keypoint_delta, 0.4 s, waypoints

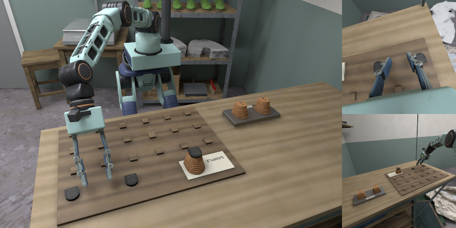R -191 524 470, 21 81 -54, -93 0 -37, 53. Base. Camera 1407, 1 56 83, 100 -2 0

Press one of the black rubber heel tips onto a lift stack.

R443511494512482482514481477
